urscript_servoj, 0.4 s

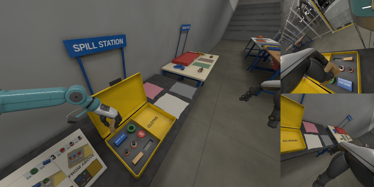R joints 66 71 -29 127 -104 99 -136, 400 -334 468, 0 0 -100, 100 0 0, 96, tips 15 -12 123, 21 106 124, 4 106 125. L joints 97 68 -106 122 103 -45 -29, 371 204 283, -1 0 -100, -28 96 0, 18, tips 14 -30 124, 20 -63 126, 4 -63 126. Torso joints 450. Base. Camera 115 15 701, 79 14 -60, 17 -99 0
servoj([1.1433, 1.2431, -0.4977, 2.2104, -1.8207, 1.7300, -2.3712]) # right
rq_move(0) # right
set_thumb([0.015, -0.012, 0.123]) # right
set_index([0.021, 0.106, 0.124]) # right
set_middle([0.004, 0.106, 0.125]) # right
servoj([1.6985, 1.1912, -1.8572, 2.1237, 1.7896, -0.7909, -0.4981]) # left
rq_move(206) # left
set_thumb([0.014, -0.030, 0.124]) # left
set_index([0.020, -0.063, 0.126]) # left
set_middle([0.004, -0.063, 0.126]) # left
set_torso([0.450])
set_base([0.000, 0.000, 0.0000])

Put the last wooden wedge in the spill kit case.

servoj([1.1427, 1.2437, -0.4970, 2.2101, -1.8196, 1.7287, -2.3713]) # right
servoj([1.5507, 0.8853, -1.8087, 1.9119, 1.8946, -0.8009, -0.7834]) # left
rq_move(245) # left
set_thumb([0.015, -0.051, 0.118]) # left
set_index([0.020, -0.051, 0.122]) # left
set_middle([0.004, -0.054, 0.123]) # left
set_base([0.000, 0.000, -0.0002])
